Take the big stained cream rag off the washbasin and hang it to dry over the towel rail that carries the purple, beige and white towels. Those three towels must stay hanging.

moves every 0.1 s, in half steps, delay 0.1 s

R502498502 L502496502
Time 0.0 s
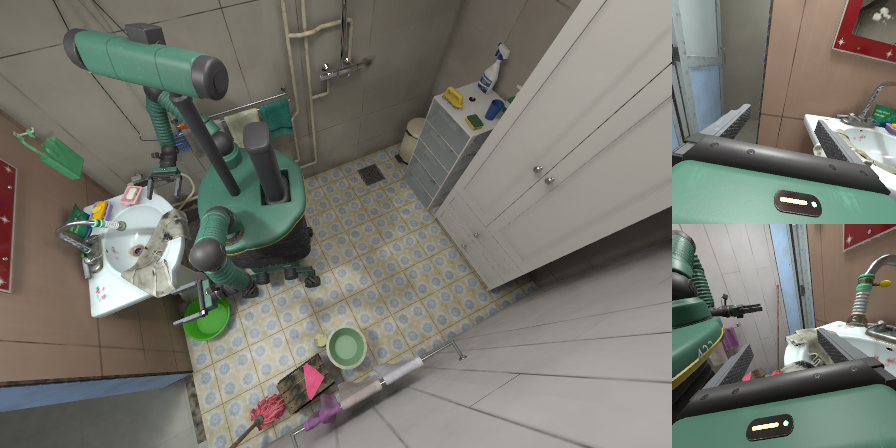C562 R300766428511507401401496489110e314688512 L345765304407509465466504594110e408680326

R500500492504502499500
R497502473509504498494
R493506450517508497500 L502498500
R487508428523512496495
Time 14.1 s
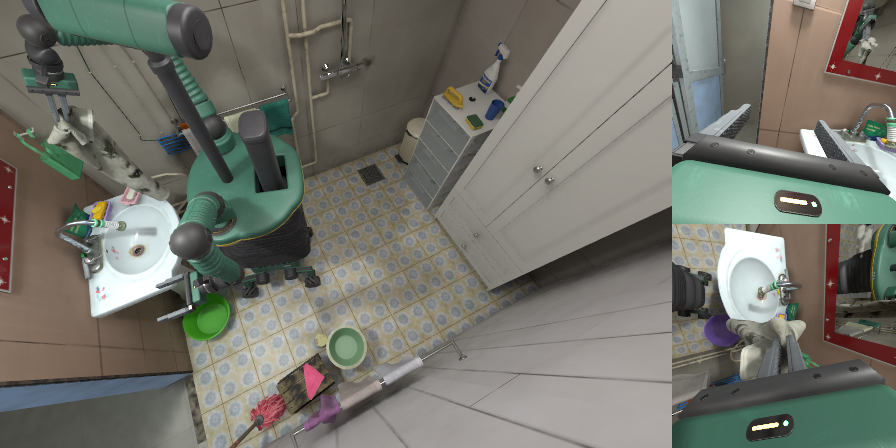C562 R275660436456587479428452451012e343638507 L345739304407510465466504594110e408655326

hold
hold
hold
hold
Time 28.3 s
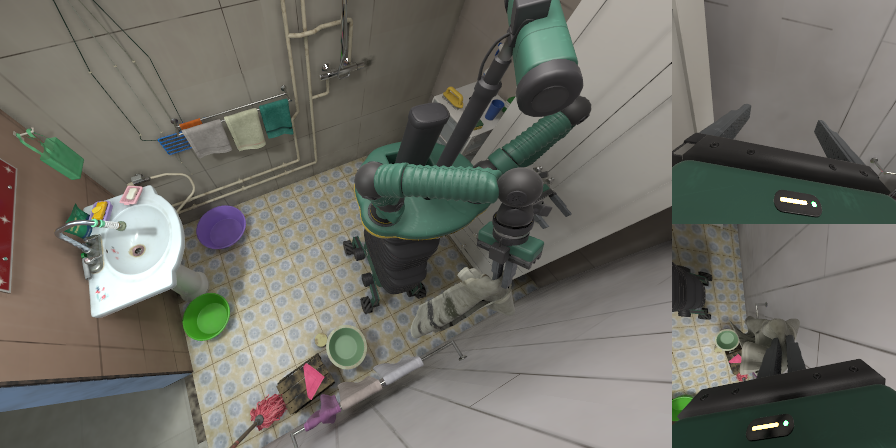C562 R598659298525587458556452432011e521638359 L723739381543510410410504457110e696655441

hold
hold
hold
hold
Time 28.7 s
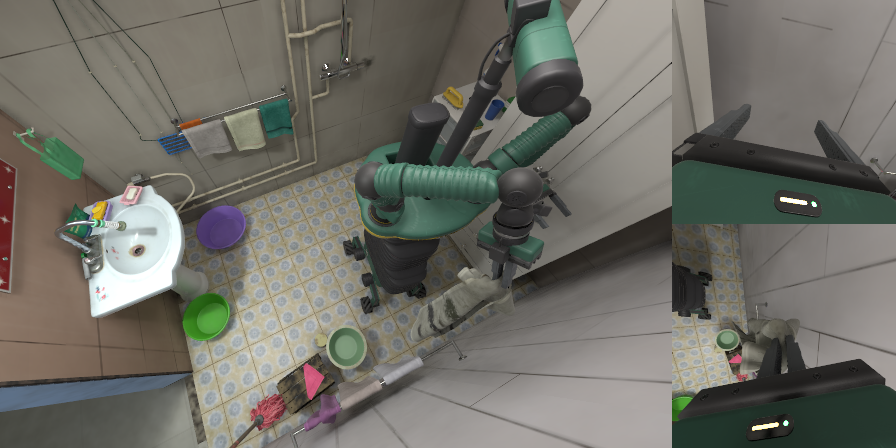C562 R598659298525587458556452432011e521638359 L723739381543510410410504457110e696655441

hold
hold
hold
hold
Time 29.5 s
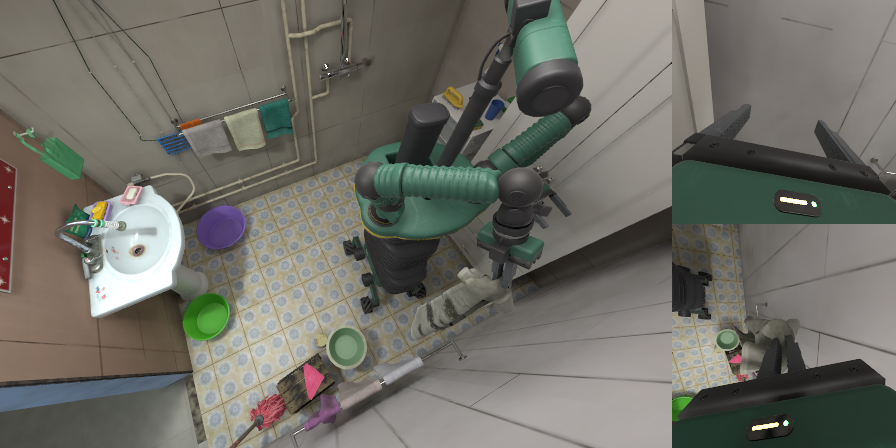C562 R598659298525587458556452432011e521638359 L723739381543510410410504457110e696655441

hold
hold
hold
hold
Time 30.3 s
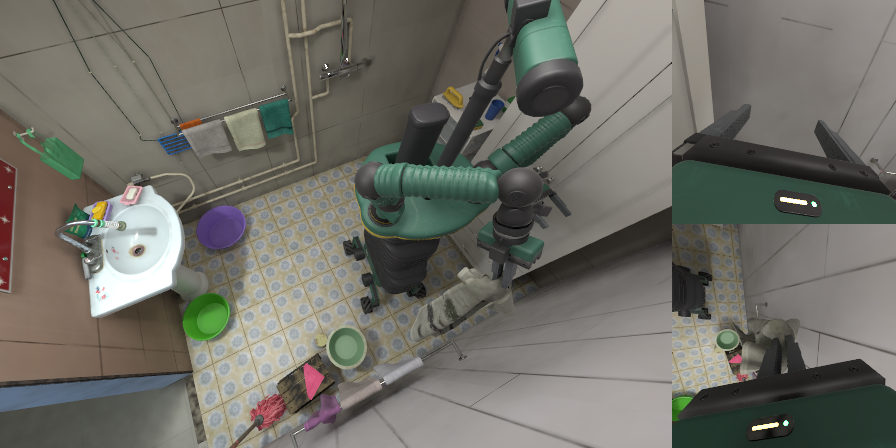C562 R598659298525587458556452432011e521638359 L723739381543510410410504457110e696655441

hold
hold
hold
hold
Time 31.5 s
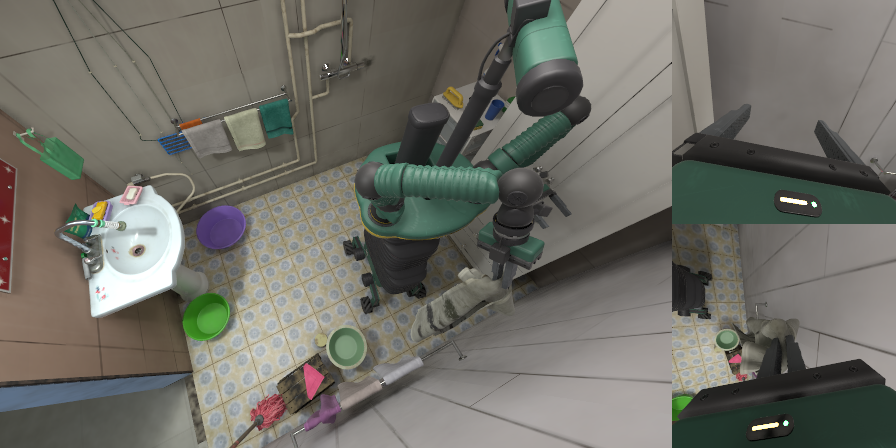C562 R599660297524588458558452434011e523638358 L723739381543510410410504457110e696655441

R524502448492474511500
R528504440490472512500
R528502436490470512500
R528502436490470512500
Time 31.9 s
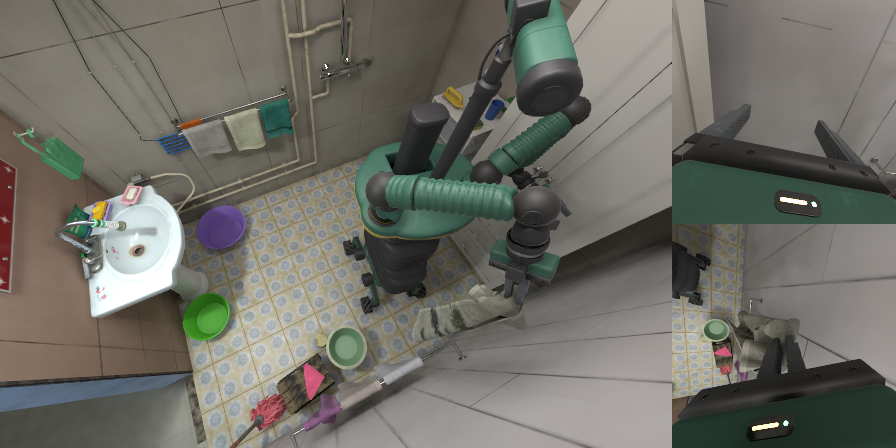C562 R605661286525588458573455448011e532641349 L723739381543510410410504457110e696655441

R530502436487470514500
R530500436487470514500
R528500436488470512500
R526500440488470512500
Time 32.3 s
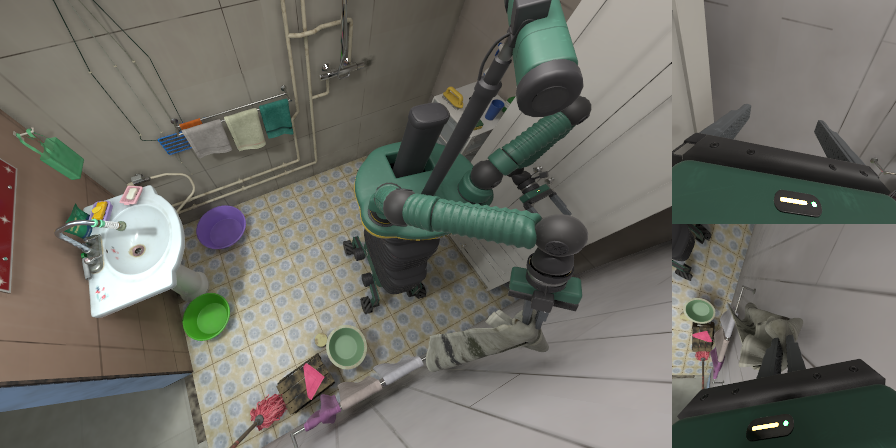C562 R612662272525587458586460468011e544645340 L723739381543510410410504457110e696655441

R524500446490472512500
R518500459492480509500
R511500472493486507500
R503496486
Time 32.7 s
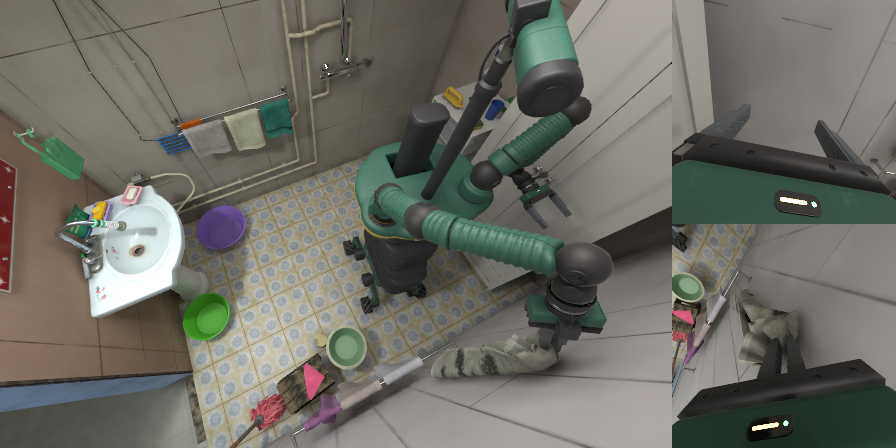C562 R617663261526587458593465486011e556650335 L724739381543510410410504457110e696654441

R498496498
hold
hold
hold
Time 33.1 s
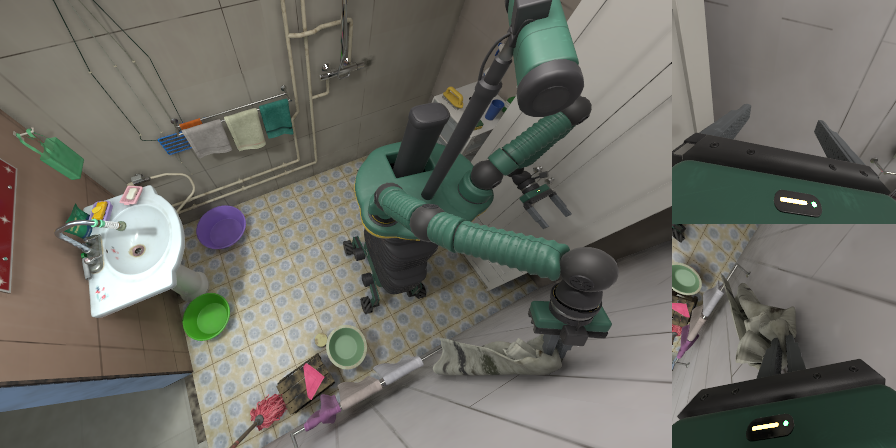C562 R617663260526587457593466488011e556650335 L723739381543510410410504457110e696654441

hold
hold
hold
hold
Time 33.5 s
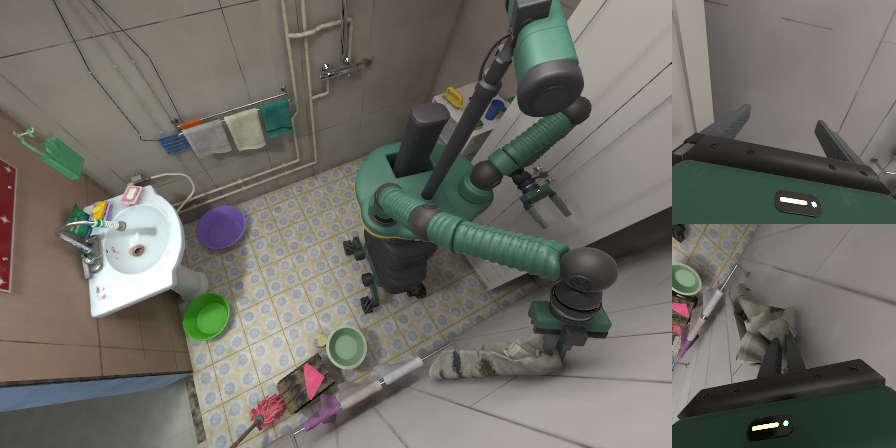C562 R618663260526587457593466488011e557650335 L723739381543510410410504457110e696654441

hold
hold
hold
hold
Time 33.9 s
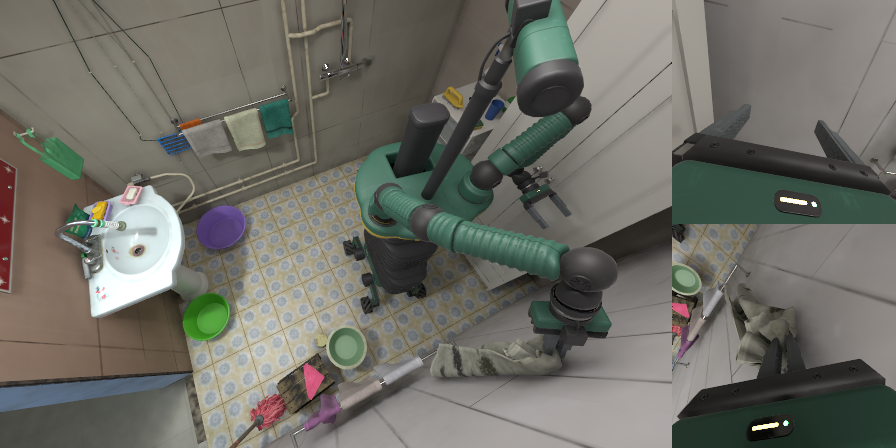C562 R617663260526587457593466488011e557650335 L723739381543510410410504457110e696654441

hold
hold
hold
hold
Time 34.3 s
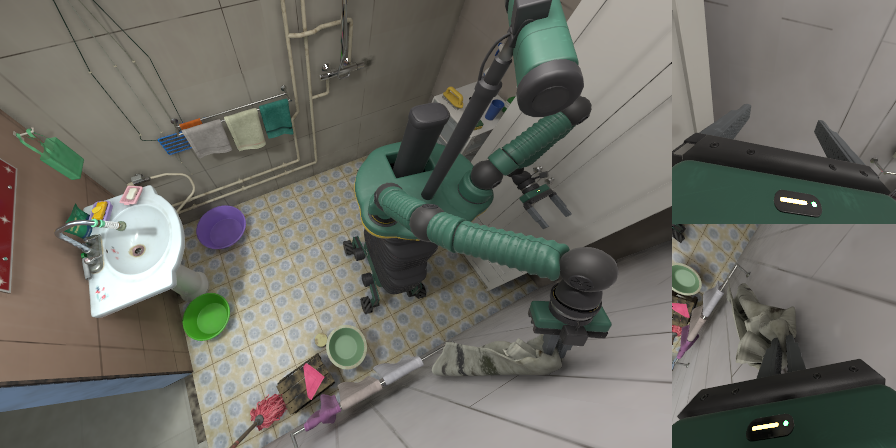C562 R617663260526587457593466488011e557650335 L723739381543510410410504457110e696654441

hold
hold
hold
hold
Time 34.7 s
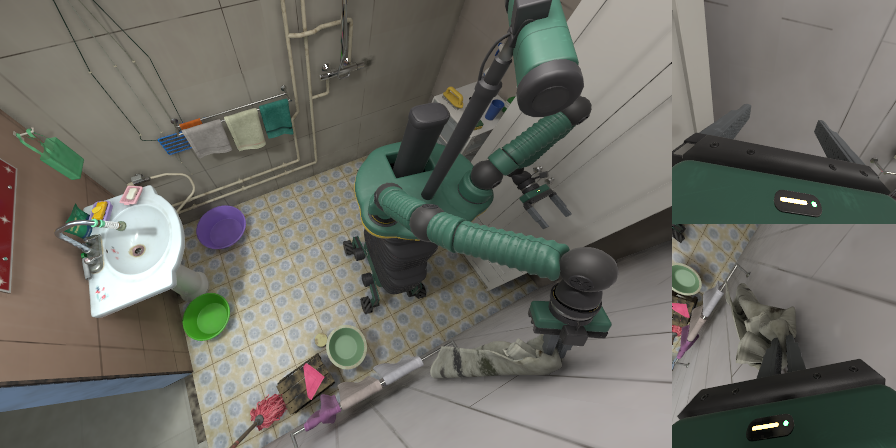C562 R617663260526587457593466488011e557650335 L723739381543510410410504457110e696654441

hold
hold
hold
hold
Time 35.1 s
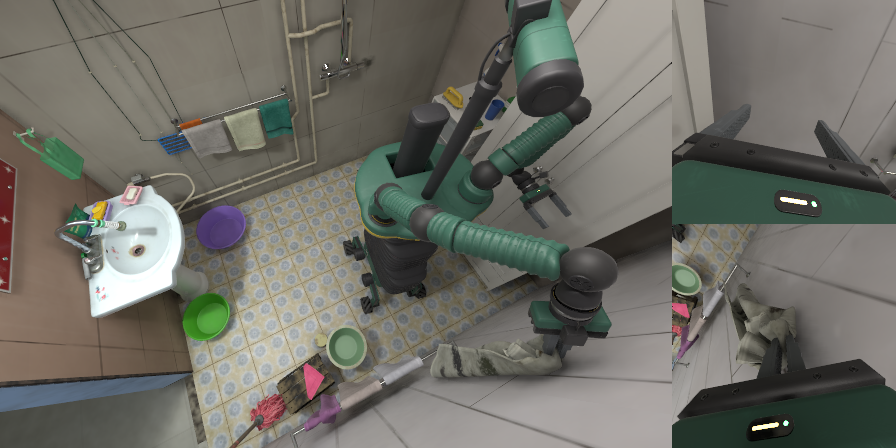C562 R617663260526587457593466488011e557650335 L723739381543510410410504457110e696654441

hold
hold
hold
hold
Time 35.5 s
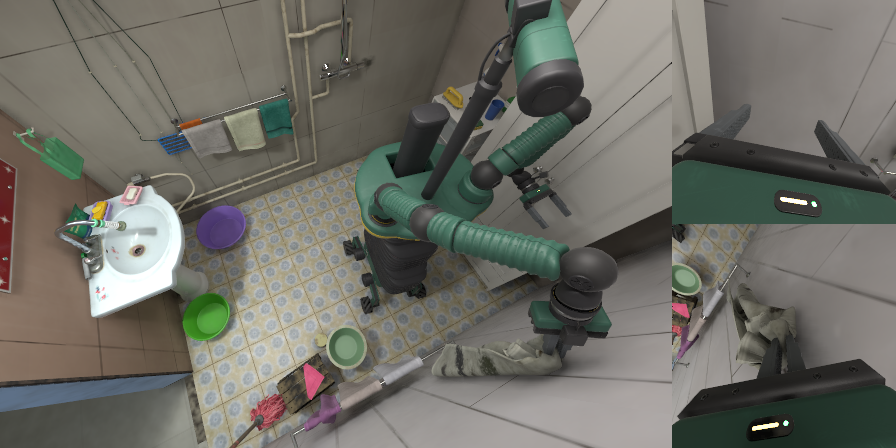C562 R617663260526587457593466488011e557650335 L723739381543510410410504457110e696654441

hold
hold
hold
hold
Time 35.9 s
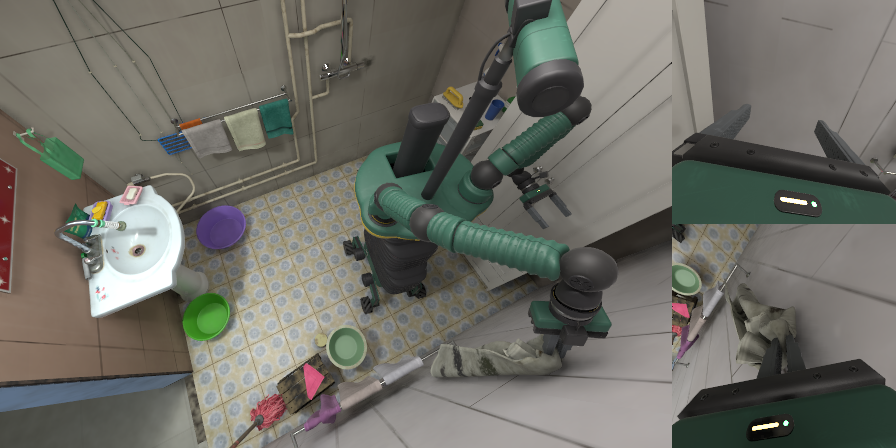C562 R617663260526587457593466488011e557650335 L723739381543510410410504457110e696654441

hold
hold
hold
hold
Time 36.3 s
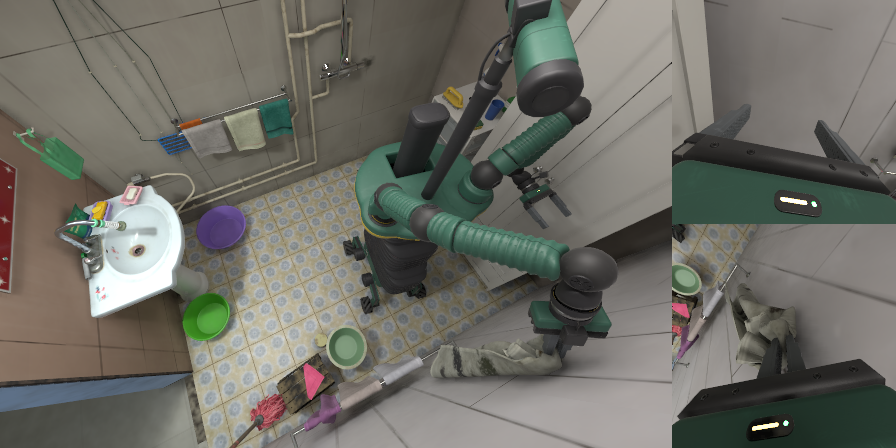C562 R617663260526587457593466488011e557650335 L723739381543510410410504457110e696654441

hold
hold
hold
hold
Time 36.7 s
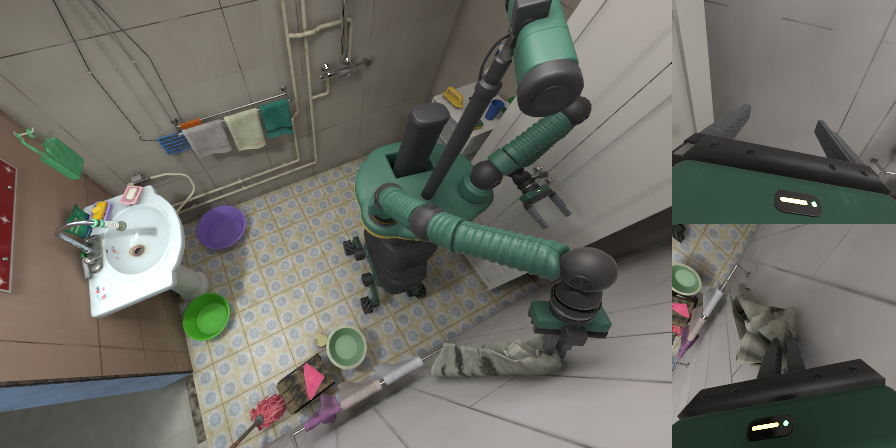C562 R617663260526587457593466488011e557650335 L723739381543510410410504457110e696654441

hold
hold
hold
hold
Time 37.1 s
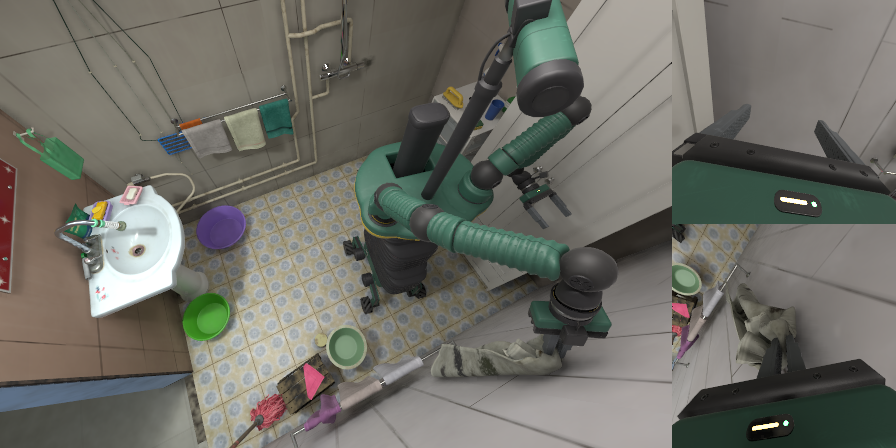C562 R617663260526587457593466488011e557650335 L723739381543510410410504457110e696654441

hold
hold
R501514504
R507532505
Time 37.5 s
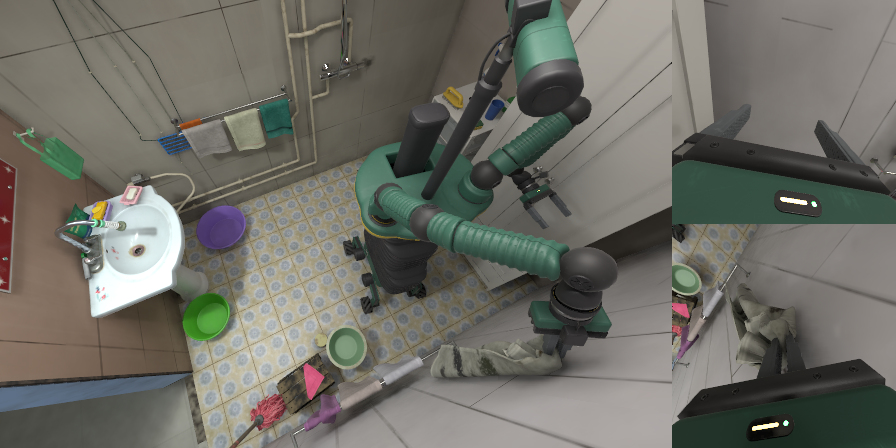C562 R618664260526587457593466488011e555650335 L724739381543510410410504457110e696654441

R509544504
R509548504
R507552505
R505556505
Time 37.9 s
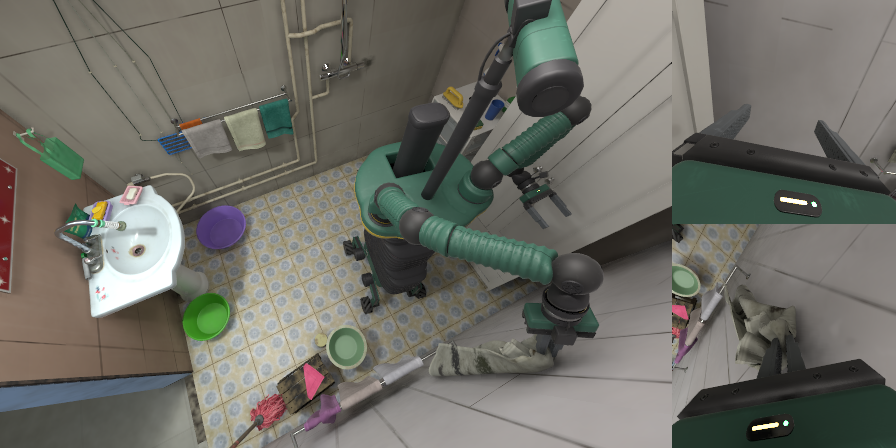C562 R621675261526586457593466488011e548651333 L723739381543510410410504457110e696654441

R504558503
R500560502
R498562502
R496562501
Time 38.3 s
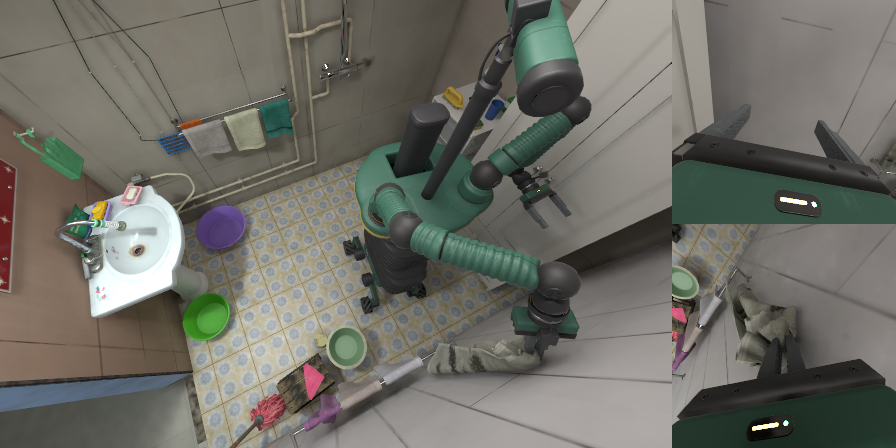C562 R621688261526586457593466488011e541654331 L723739381543510410410504457110e696654441

R496562501
R496566501e481510494
R496572501500498500500
R494580501
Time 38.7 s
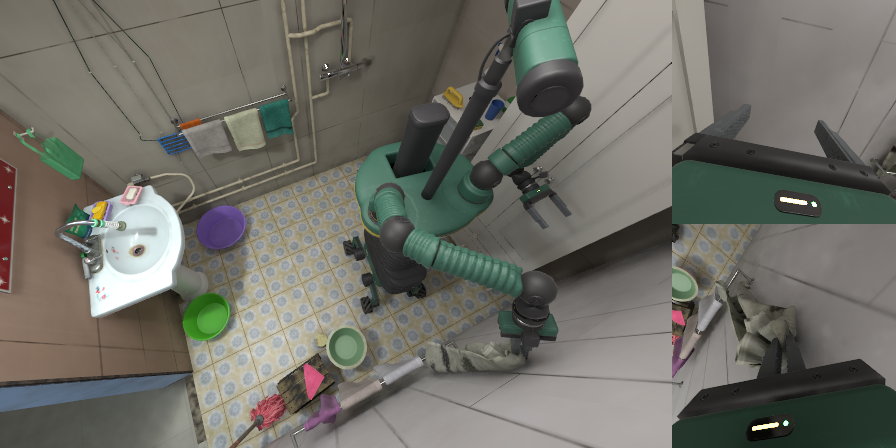C562 R621703261526587457593466488011e537657329 L723739381543510410410504457110e696655441

R492588500
R490594498
R490596500
R490596500502500500500
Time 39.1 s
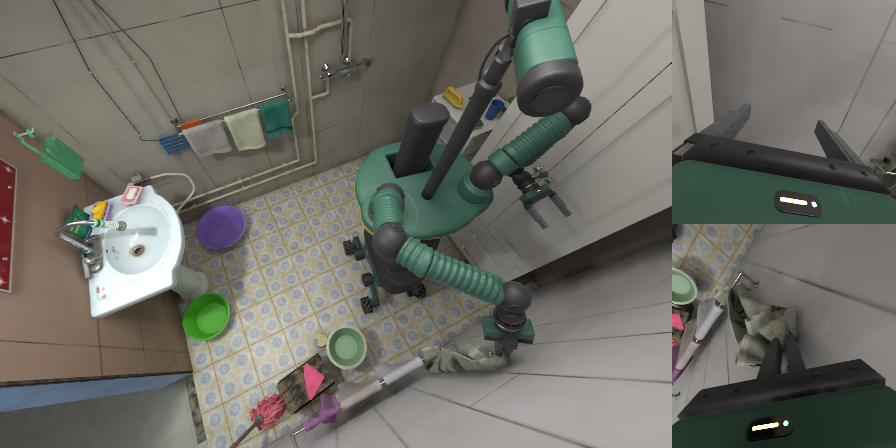C562 R620724261526587457593466488011e533662326 L723739381543510410410504457110e695654441

R490596500
R492596500
R492592500
R492584500500498502500
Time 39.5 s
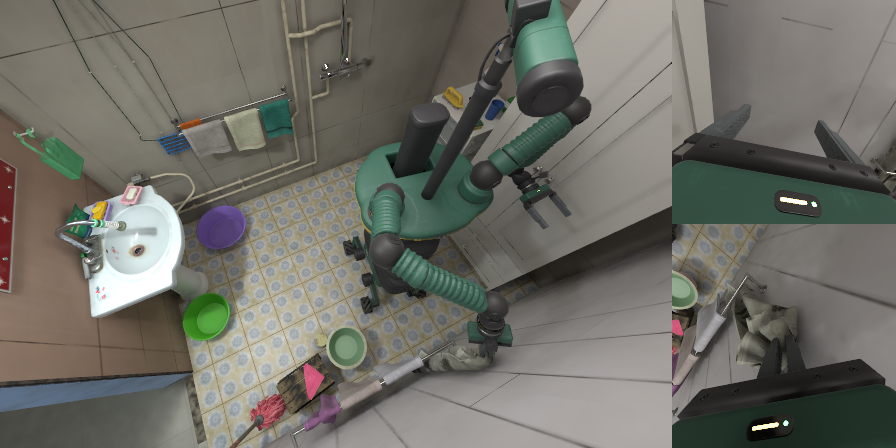C562 R619742261526587458593466487011e532667323 L723739381543510410410504457110e695654441

R491564502
R494542501
R496520501
hold
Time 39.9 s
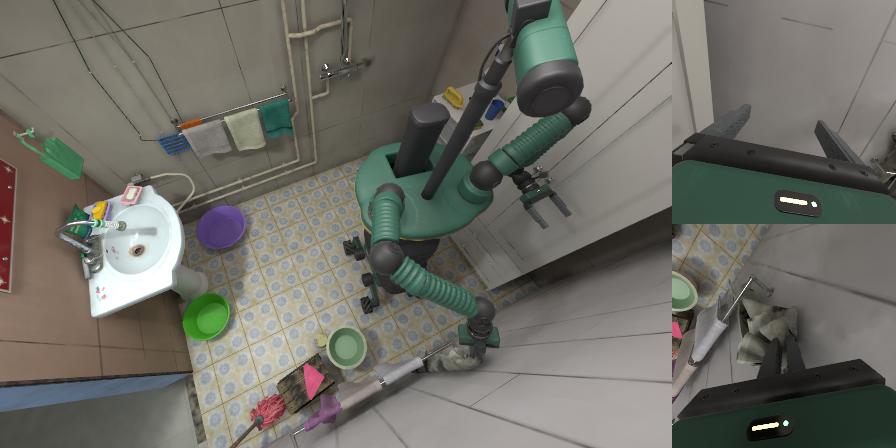C562 R618756260525587459594467488011e532673320 L723739381543510410410504457110e696655441

hold
hold
R498496502
hold
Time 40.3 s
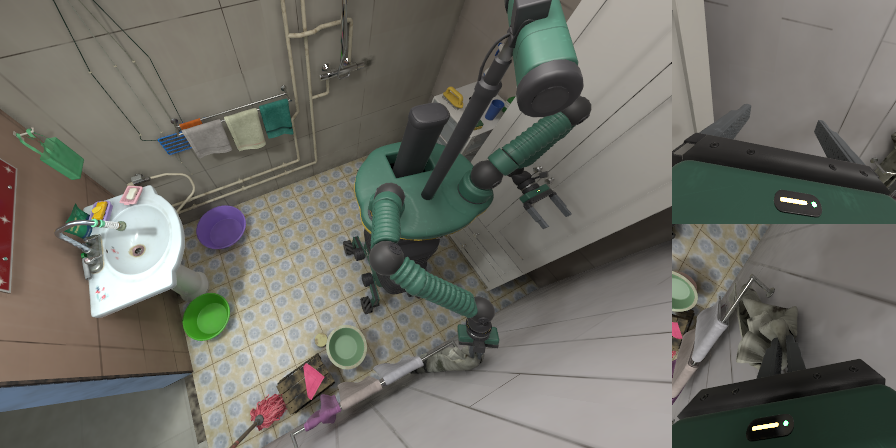C562 R618755260525587459594467488011e532673320 L723739381543510410410504457110e696655441

hold
hold
hold
hold
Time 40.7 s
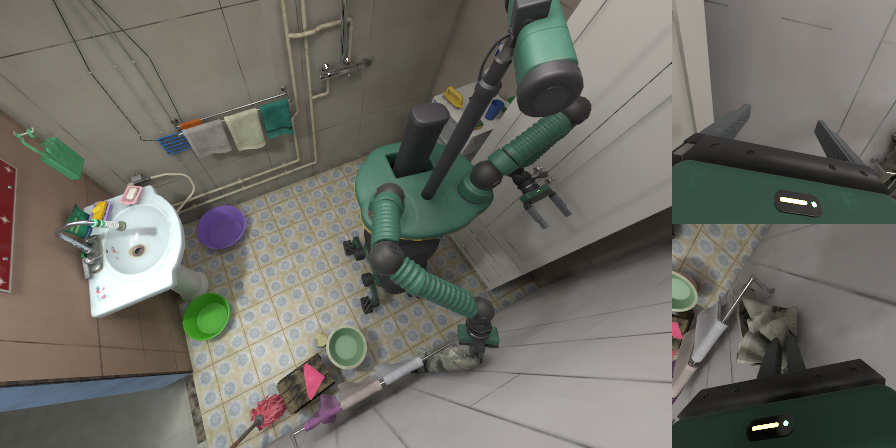C562 R618755260525587459594467488011e532673320 L723739381543510410410504457110e696655441

hold
hold
hold
hold
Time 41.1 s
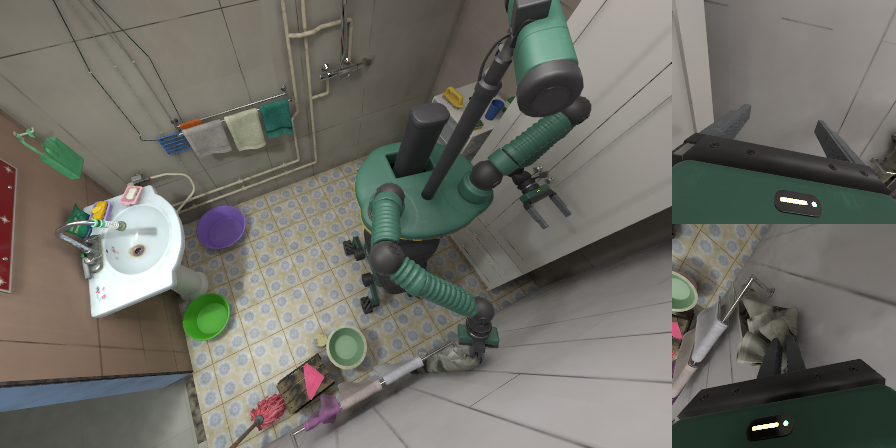C562 R618755260525587459594467488011e532673320 L723739381543510410410504457110e696655441

hold
hold
hold
hold
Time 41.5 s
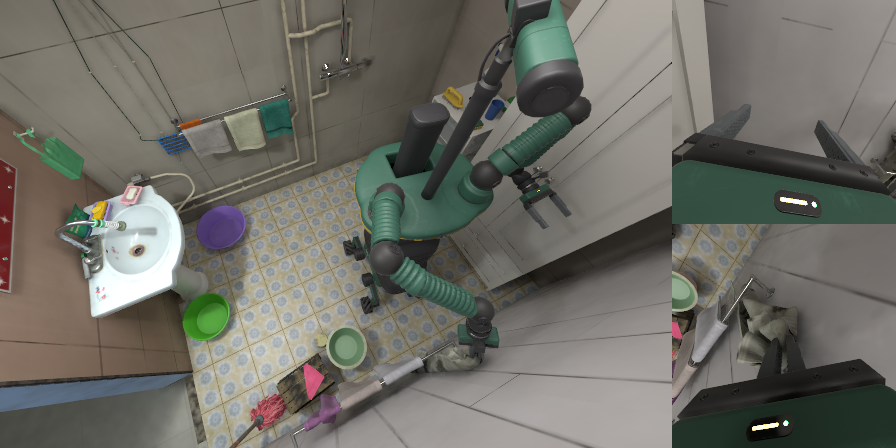C562 R618755260525587459594467488011e532673320 L723739381543510410410504457110e696655441

hold
hold
hold
hold
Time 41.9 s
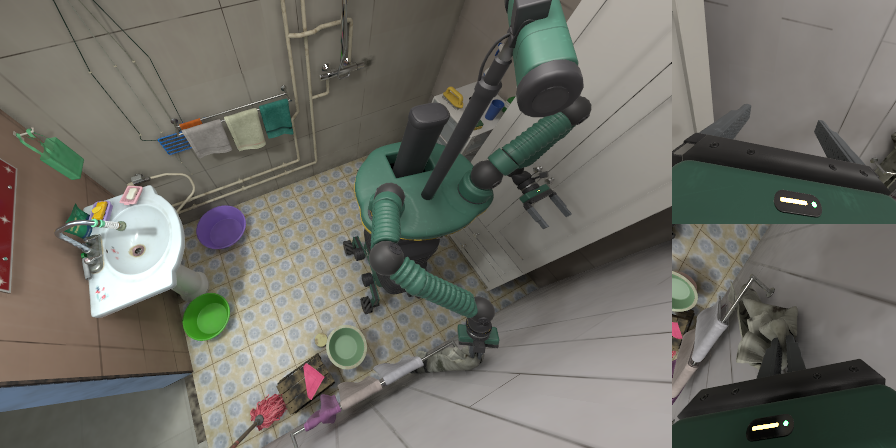C562 R618755260525587459594467488011e532673320 L723739381543510410410504457110e696655441

hold
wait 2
Re509482506
Re524460515
Re534448523
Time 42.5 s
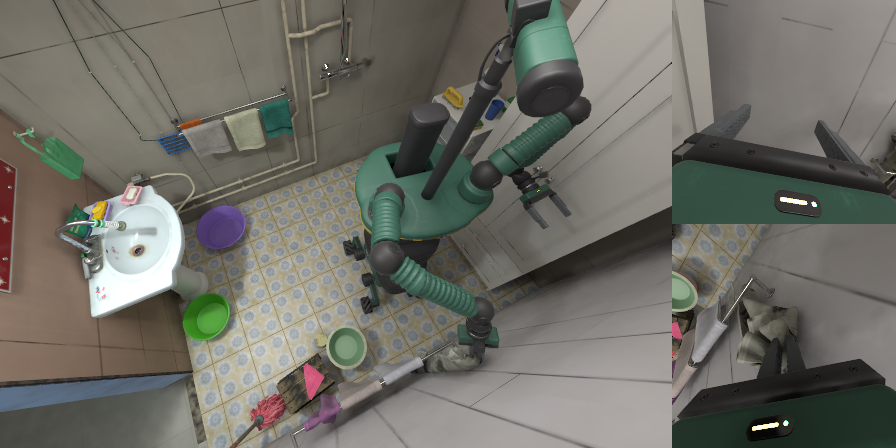C562 R618756260525587459594467488011e534669321 L723739381543510410410504457110e696655441

R499496504e538450525
Re538456523
R493510507e528472515
R487528516e513488507
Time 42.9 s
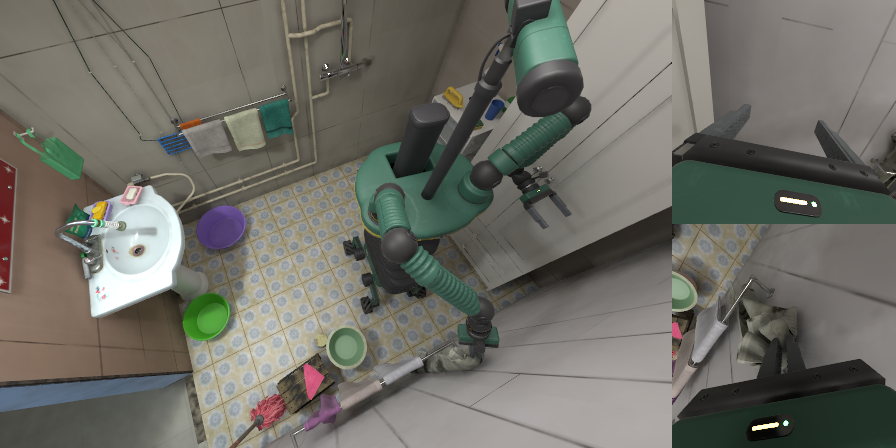C562 R618756261525587458594467488011e542660326 L724739381543510410410504457110e696654441

R474542540
R462546564
R452544583
R450542590
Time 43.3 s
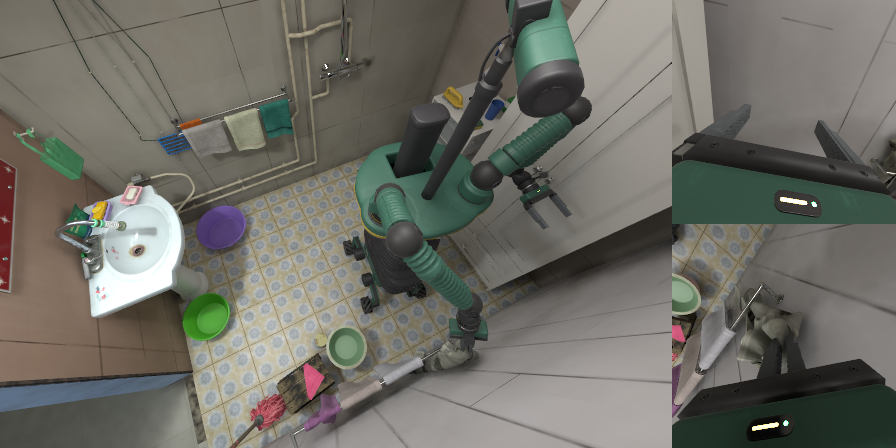C562 R612765270526587458594467488011e542655330 L723739381543510410410504457110e696655441

R451550588e481498505
R454562583502500502500e466526484
R460572574504500503500e462552466
R465580565
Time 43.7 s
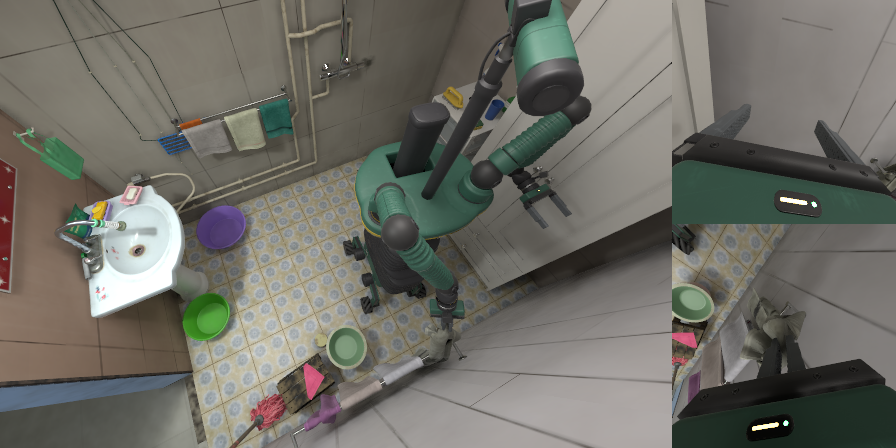C562 R602777288525588459594468488011e535659328 L724739381543510410410504457110e696655441

R469586557504500501500
R474590554
R475594546502500502500
R478598541502500502500e484610464
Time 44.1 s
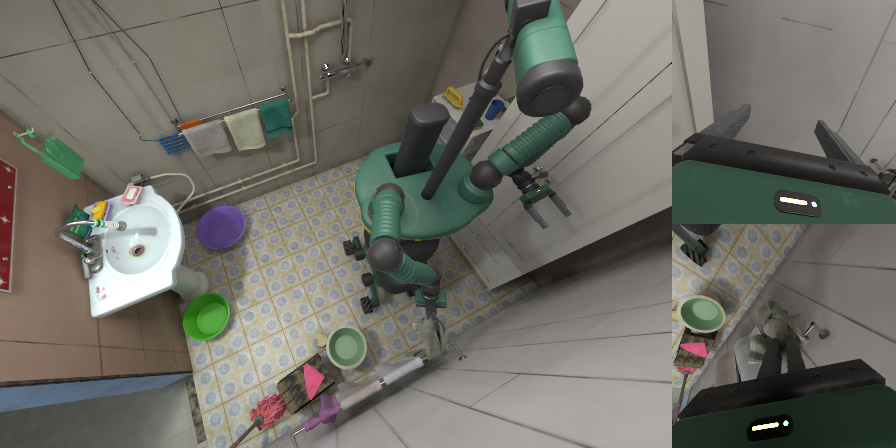C562 R597796300524589461594468487011e530678318 L723739381543510410410504457110e696654441

R482602529502500502500
R486606520
R492606511502498502500
R497606504502500500500e507602495
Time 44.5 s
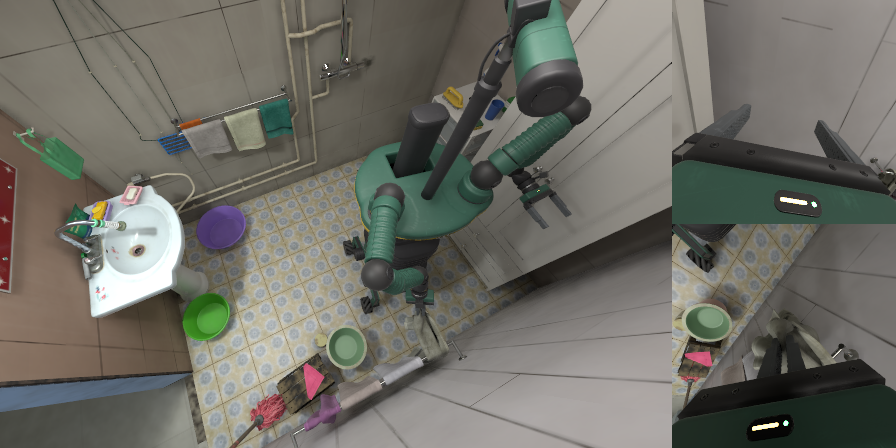C562 R594819305523590462594470486011e530702313 L723739381543510410410504457110e695654441

R501606492e508600501
R503604484e513594507
R506598477
R509592471498500500500
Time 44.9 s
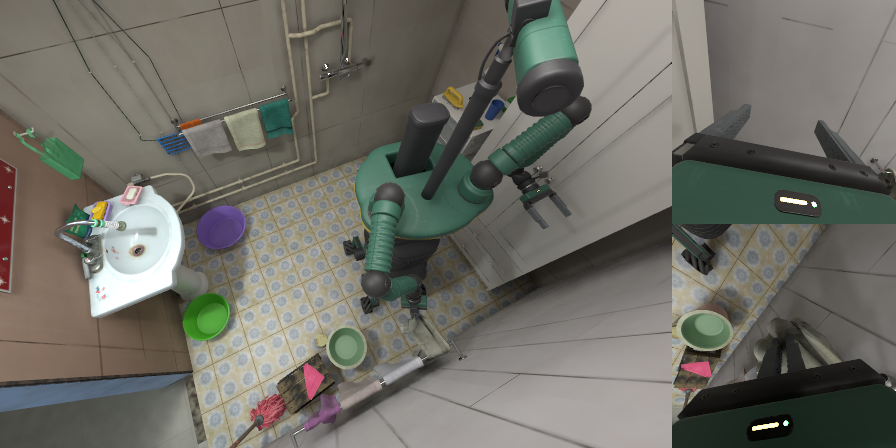C562 R595842303523590463594470486011e533722314 L723739381543510410410504457110e696655441

R513582464
R516572458498498500500
R517564454496498497500
R517558452
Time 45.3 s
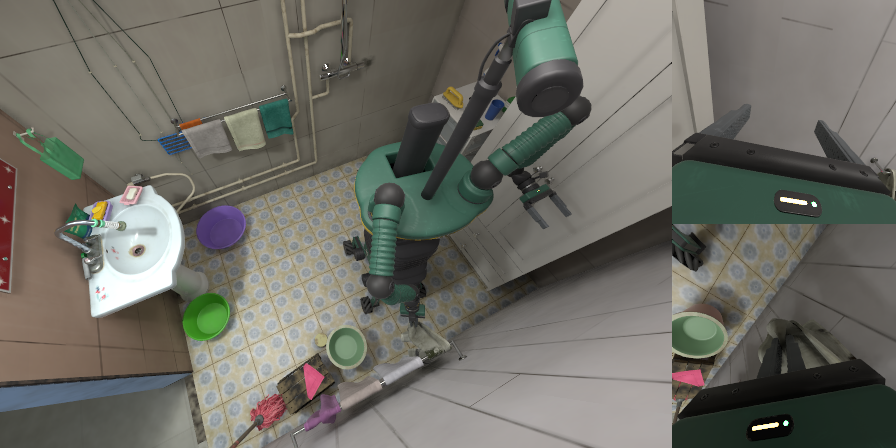C562 R598860295524589461594469487011e540735318 L723739381543510410410504457110e696654441

R516546458
R512532468498500500500
R506516479
R502504490
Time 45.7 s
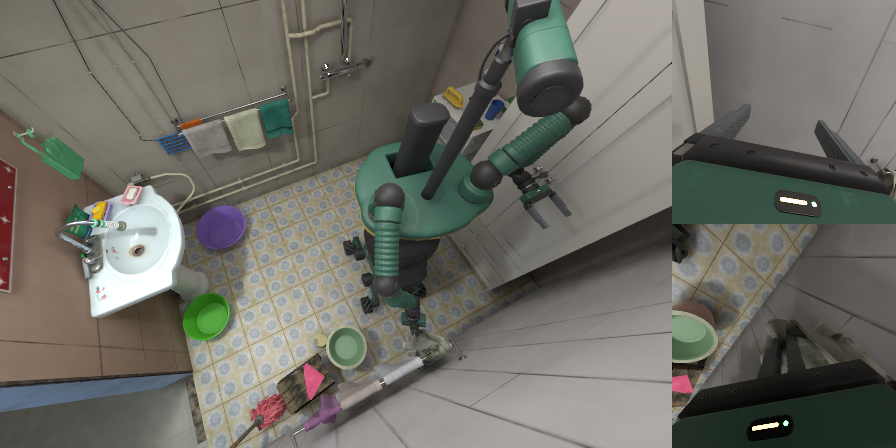C562 R601870288524588460594468487011e545742320 L724739381543510410410504457110e696654441

hold
hold
hold
hold
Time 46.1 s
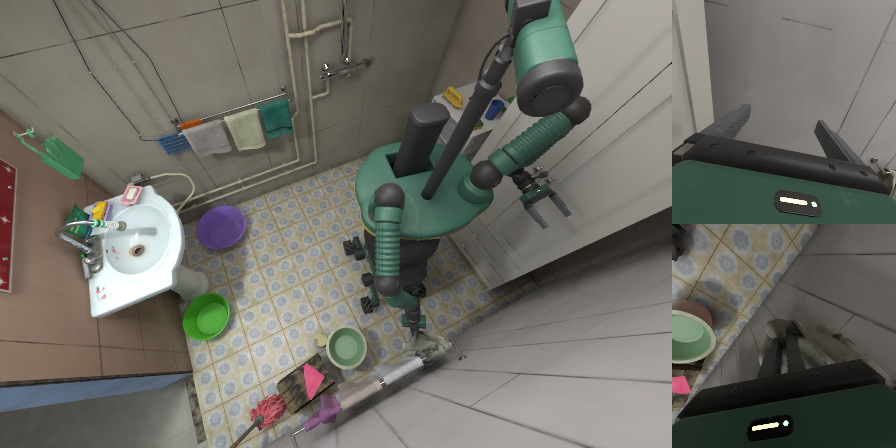C562 R601870287525588460594468487011e546742320 L723739381543510410410504457110e696655441

hold
R500496498
hold
hold
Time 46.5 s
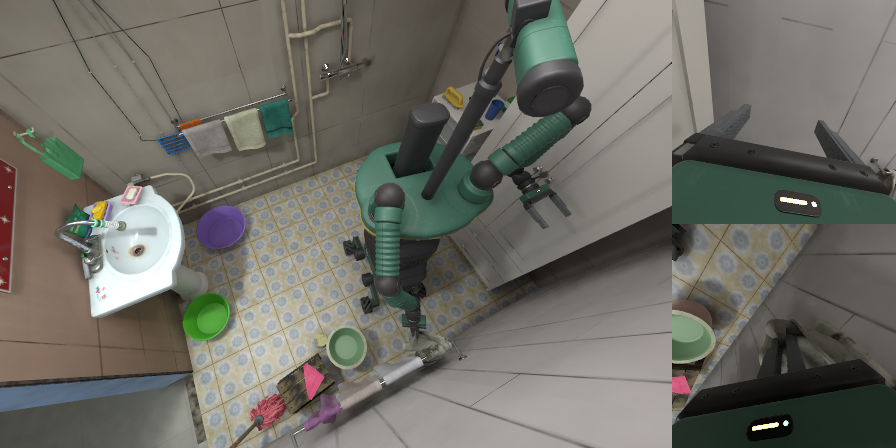C562 R601870287525588460594468487011e546742320 L723739381543510410410504457110e696655441

hold
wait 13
R498498502500500500531
hold
hold
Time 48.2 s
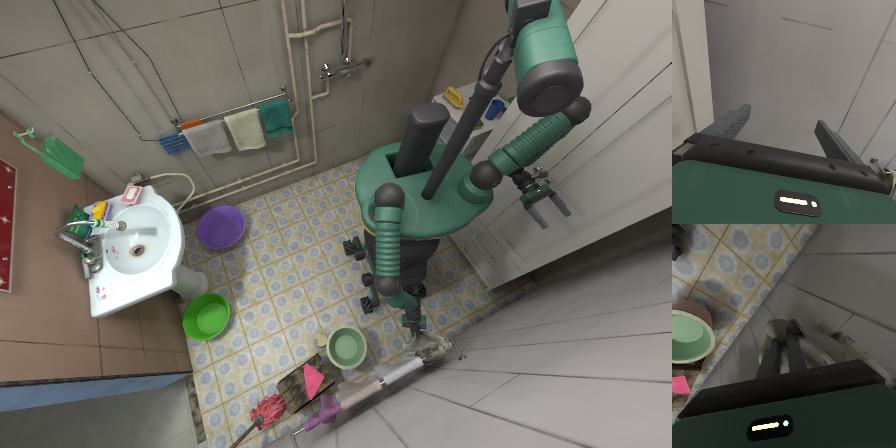C562 R601870287525588460594468487028e546742320 L723739381543510410410504457110e696655441

hold
hold
hold
R497494504500500500505
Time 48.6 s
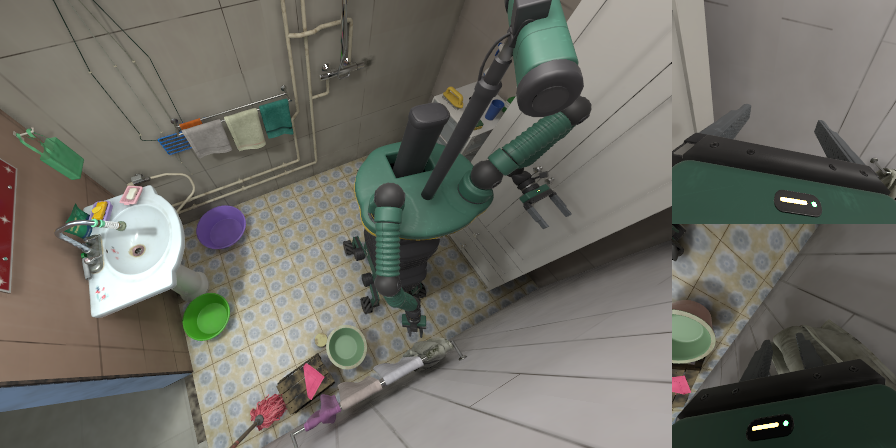C562 R601870287524588460594468487042e546742320 L723739381543510410410504457110e696655441

R494484511
R488474520500500500508
R482460531
R476452542498500500507
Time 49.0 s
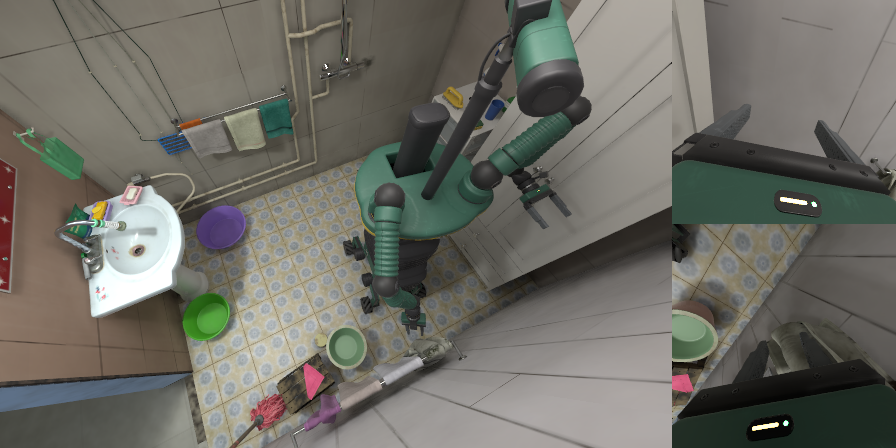C562 R599865291524588460594468487055e542738319 L724739381543510410410504457110e696655441

R472444550
R472442554500500500506
R472444554
R476450550
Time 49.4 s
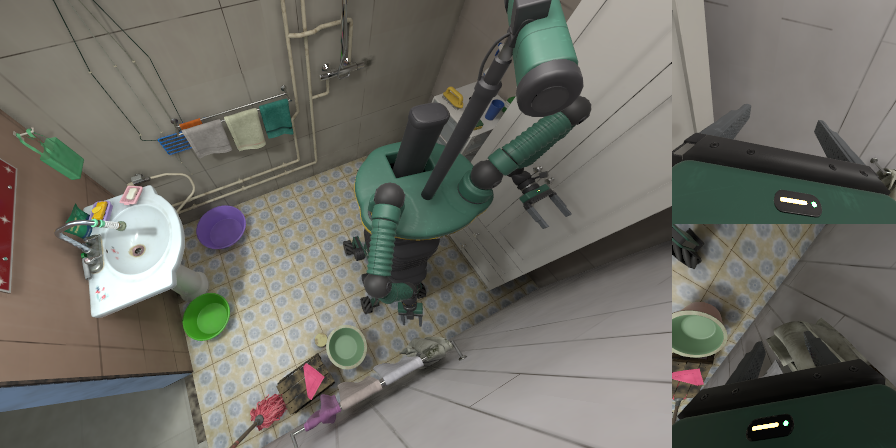C562 R594855300524588460594468487068e535732317 L723739381543510410410504457110e696655441

R480462539
R485474526
R492486513
R497494506500500500503
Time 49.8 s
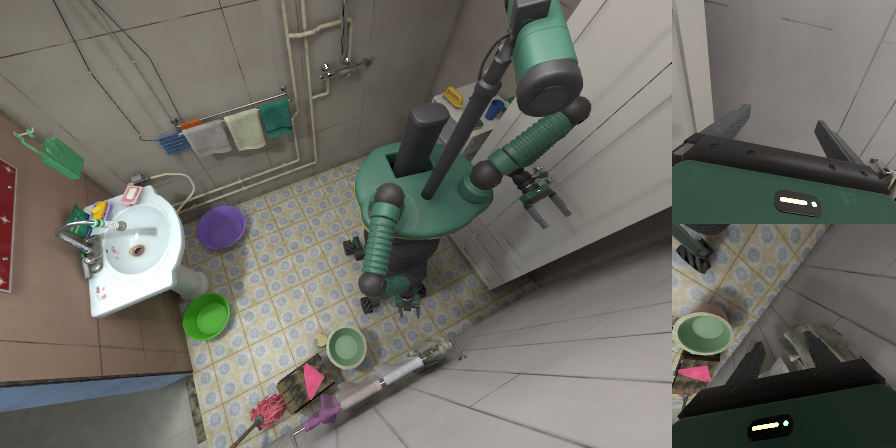C562 R591848307524588460594468487068e529726316 L723739381543510410410504457110e696655441

hold
R500498502
hold
hold
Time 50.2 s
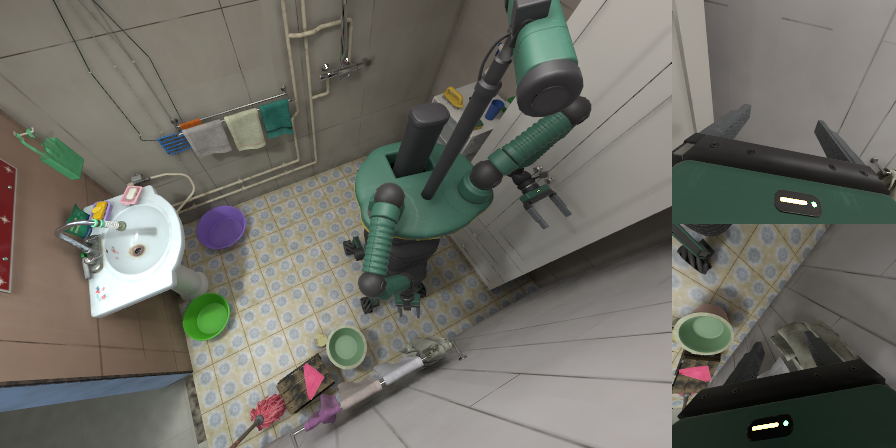C562 R591848307524588460594468487071e529727316 L723739381543510410410504457110e696655441

hold
hold
hold
hold
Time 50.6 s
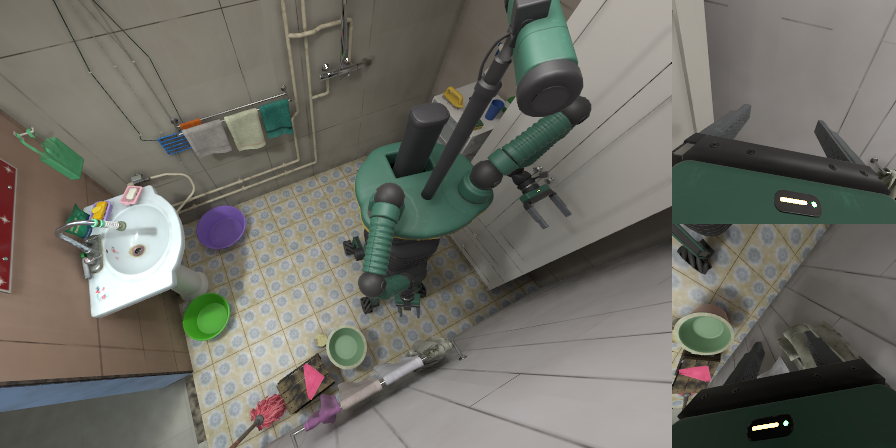C562 R591848307524588460594468487071e529727316 L723739381543510410410504457110e696655441

hold
hold
hold
hold
